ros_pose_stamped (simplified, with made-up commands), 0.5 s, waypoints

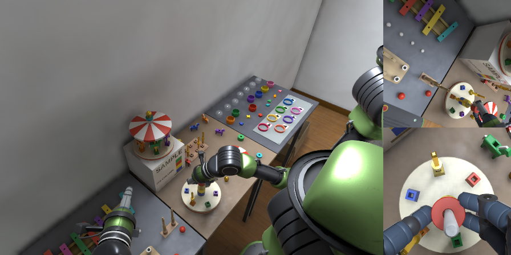R 453 28 117, 29 -24 -93, -55 -83 5, 24, tips 0 -21 145, 12 19 146, -12 20 146. L 437 368 337, 52 -27 -81, 44 -73 52, 126, tips 0 75 145, 12 -74 147, -12 -74 147. Base. Camera 123 457 934, 48 -53 -70, -75 -67 0
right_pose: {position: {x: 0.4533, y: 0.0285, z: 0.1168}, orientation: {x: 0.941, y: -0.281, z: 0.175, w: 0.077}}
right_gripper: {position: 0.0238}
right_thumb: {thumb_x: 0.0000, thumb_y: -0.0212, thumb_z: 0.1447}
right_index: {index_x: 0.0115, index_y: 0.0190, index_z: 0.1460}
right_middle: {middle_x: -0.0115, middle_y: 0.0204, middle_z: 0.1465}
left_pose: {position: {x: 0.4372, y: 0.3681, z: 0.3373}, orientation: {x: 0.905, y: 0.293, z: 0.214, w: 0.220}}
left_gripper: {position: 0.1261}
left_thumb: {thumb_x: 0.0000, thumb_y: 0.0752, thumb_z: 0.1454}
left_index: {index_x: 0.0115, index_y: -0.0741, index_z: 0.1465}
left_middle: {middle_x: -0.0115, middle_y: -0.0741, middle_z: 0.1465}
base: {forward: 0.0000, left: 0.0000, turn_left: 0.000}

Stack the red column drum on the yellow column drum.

right_pose: {position: {x: 0.4534, y: 0.0285, z: 0.0856}, orientation: {x: 0.941, y: -0.280, z: 0.175, w: 0.076}}
right_gripper: {position: 0.0084}
right_thumb: {thumb_x: 0.0000, thumb_y: -0.0137, thumb_z: 0.1426}
right_index: {index_x: 0.0115, index_y: 0.0130, index_z: 0.1439}
right_middle: {middle_x: -0.0115, middle_y: 0.0125, middle_z: 0.1446}
left_pose: {position: {x: 0.4372, y: 0.3682, z: 0.3372}, orientation: {x: 0.905, y: 0.293, z: 0.214, w: 0.220}}
